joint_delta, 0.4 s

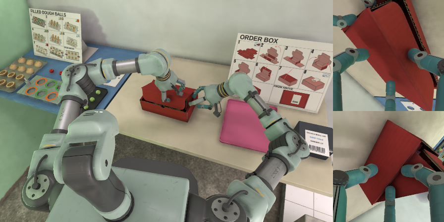R joints 67 39 -58 88 122 -82 -15, 579 -100 877, 15 70 -70, 13 68 72, 41, tips 0 -28 146, 24 18 147, -23 17 146. L joints 100 16 -89 92 111 -101 97, 574 10 939, 37 -7 -93, -91 19 -37, 69, tips 0 42 147, 37 -21 146, -38 -17 146. Torso joints 249. Base. Camera -82 -161 1593, 62 19 -76, 20 -98 -8

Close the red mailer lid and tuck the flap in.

R494490484488483492503484t500500500i497477496m495481499 L494502501505480508502499t500497500i500500500m501495500 B500500500
